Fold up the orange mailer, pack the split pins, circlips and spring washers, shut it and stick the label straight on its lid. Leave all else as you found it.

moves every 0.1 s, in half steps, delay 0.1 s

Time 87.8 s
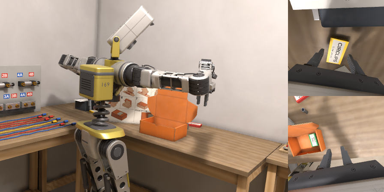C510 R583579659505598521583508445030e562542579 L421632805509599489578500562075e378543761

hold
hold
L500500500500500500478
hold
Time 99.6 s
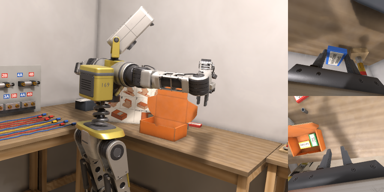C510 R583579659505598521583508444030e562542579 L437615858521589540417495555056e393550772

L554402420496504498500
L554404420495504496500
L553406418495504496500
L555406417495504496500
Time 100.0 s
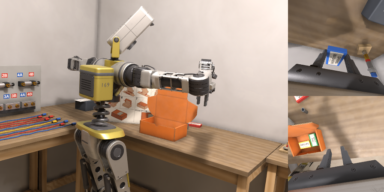C510 R583579659505598521583508444030e562542579 L448595841524590536418498557056e386544767

L556408416495504496500
L556412413495504496500
L557416407495504496500
L559420403495504496500
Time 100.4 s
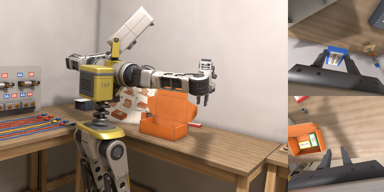C510 R583579658505598521583508444030e562542579 L459576823526591533419502559056e386543767

L561426402495504496500
L561436396495504496500
Re500502500 L562444391495506496500e542490525
L563458385493506498500e547488524
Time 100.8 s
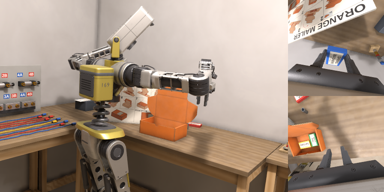C510 R583579658505598521583508444030e562543579 L473561799529591528422506562056e393542772

L562470381493504498500
L561486379493504498500
L559500378493504498500
L555516376493504498500
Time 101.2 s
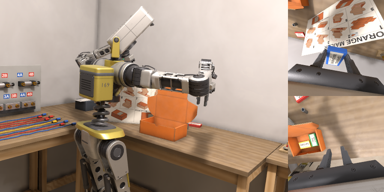C510 R583579658505598521583508444030e562543579 L484557777531592524423509563056e407540778

L551526377495502496500e580490519
L548536379496502498500
L546542380496502498500
L546546383
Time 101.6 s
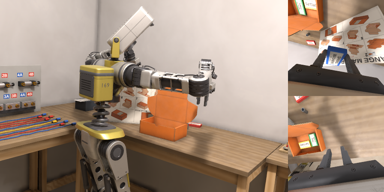C510 R583579658505598521583508444030e562543579 L494563751533592521424512564056e426539781

L544548384497500500500e622480491
L546552386498498501500e631474476
L548554389e638480459
L554556394501496502500e638478443
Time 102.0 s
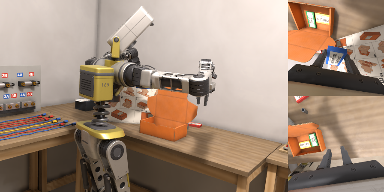C510 R583579658505598521583508444030e562543579 L504574726532593520424512564056e455535776

L561556399503496500500e633488430
L571558409507496499500e624504419
R496496505500500500494 L580560417508494501500
R485476537500500497500 L588562431512492503500
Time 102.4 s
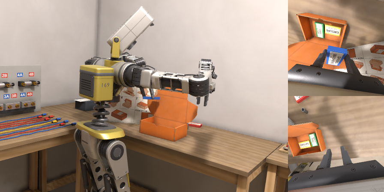C510 R583579658505598521583508444030e562543580 L517587706530592525422509562056e482535758

R470452572500500497492e538482565 L593568443512492503500
R462440591499500496500 L588580457511492501500
R460438592501500494495 L579594469511494501500
R462440591501500494500 L562608482508496501500
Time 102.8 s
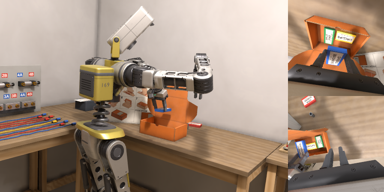C510 R577569673507597521583506444013e571539596 L536603694526590535418502557056e496543739

R462440591501500494495 L542616492
R458450596501500494500 L521602501
R458466599501500494494e505462605 L508578504500500500511
R457492602501500494500 L502542503
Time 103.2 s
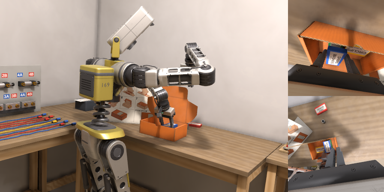C510 R568557693511597521583502444000e575531619 L543625692525589537417500556056e498555732

R460510595501500494500 L501516502
R474514561
R490506520502500499500
hold
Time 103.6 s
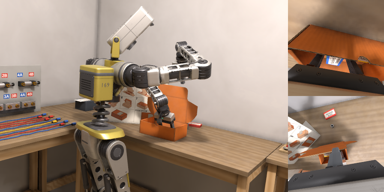C510 R562559709515597521583500444000e574530633 L544629692525589538417500556067e498556732

hold
hold
hold
R500500500
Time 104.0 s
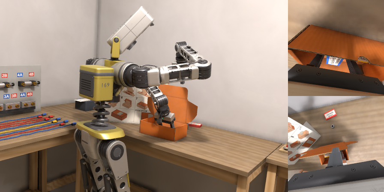C510 R562558709515597521583500444000e574530632 L544629692525589538417500556067e498556732

hold
hold
L498468497
L492436499
L462420517492506506500
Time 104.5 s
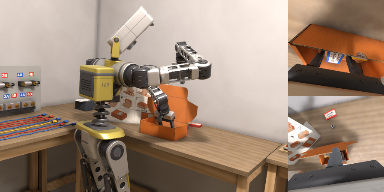C510 R562559709514597522583500444000e574530632 L543622692525589538417500556067e498553733

L427422537484516512489
L405436554484532518500
L395456561485544519479
R500510497 L392468566486550521500e399468611
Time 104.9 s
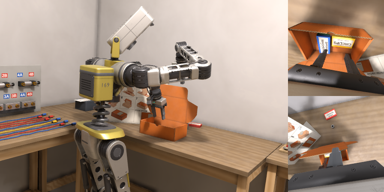C510 R562559709514597522583500444000e574530632 L522608704521596520435498576044e485544755

R499520496 L390474568488554520487e385472603
R498524494 L405476561491562517500e384474583
R497522492 L423478555495570514487
R492514486500502500500 L442480550499578508500
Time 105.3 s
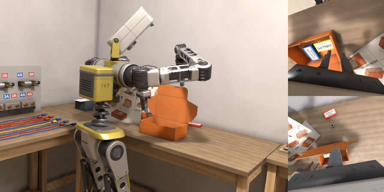C510 R561563708515597522583500444000e575532631 L505603715516598508470497595019e462539773

R484508477 L455482543502582506489
R481514469 L464484541504586505500
R477520464 L469482542502586503495e415488518
R475532461 L478484540504586502500
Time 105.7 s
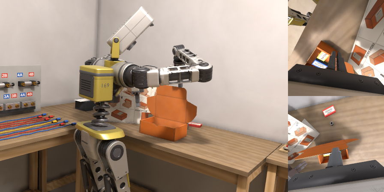C510 R557563702515596522582500443000e575533626 L497599724516599499530496595000e442536780

R475546461 L491486535507586499500
R479566466 L503486530510586497500
R484580477 L509486528512586496500
R492576486 L512488529512584496500e483494501
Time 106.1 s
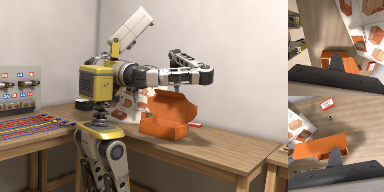C510 R553574695515596522582500443000e576538620 L496596731516599496580489559000e433536781

R495570494 L514488527511584494500e486492498
R501564502 L518490526511586494500
R507556509 L524490527511586494500
R512544516 L539492538514584495500
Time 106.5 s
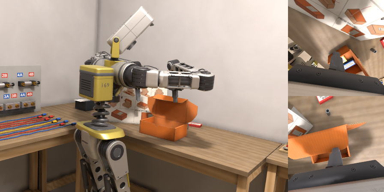C510 R552587695515597522582500443000e576544619 L500594737517598493599483500000e431536781

R515536519 L551494546515578496500
R514528522e502506509 L539496533509552498500
R513516510498500501500
R506488462494502505500
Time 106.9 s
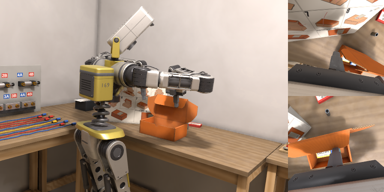C510 R555592698514597521583500444000e576546621 L507593743516598493591483463000e434536781

R506466414491504512500
R541472402492510519500
R584492419493516523500
R611510454494518528500
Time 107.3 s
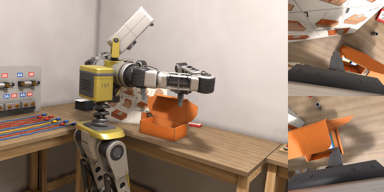C510 R564588681503599515578507438000e573544602 L507593743516598493591482463000e434536781

R620522488495518526500
R612524530496516521500e512508544
R593522557495512514500e519500579
R552512548e512500561
